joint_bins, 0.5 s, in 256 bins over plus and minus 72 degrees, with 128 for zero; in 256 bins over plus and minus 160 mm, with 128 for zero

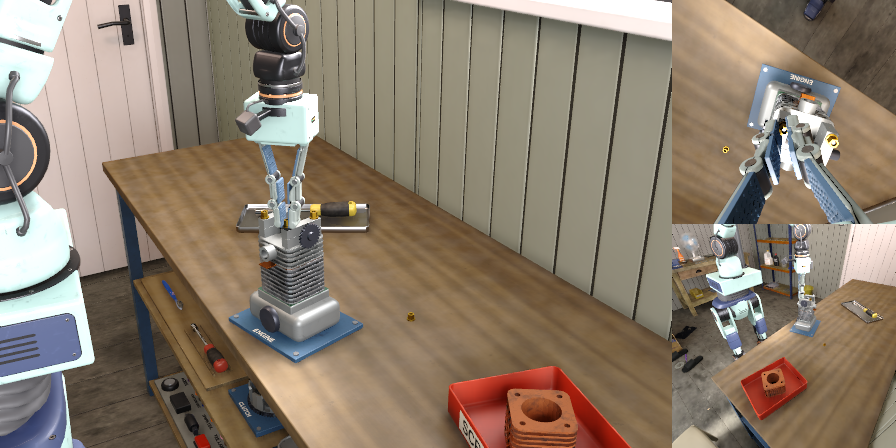R joints -22 25 4 117 -2 38 155, 414 187 226, 0 1 -100, -79 61 1, 9. Torso joints 453. Base. Camera 97 -823 680, 33 85 -41, 93 -38 -3

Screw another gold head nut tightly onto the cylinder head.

128 128 128 128 128 128 127 44 128 128 128 128
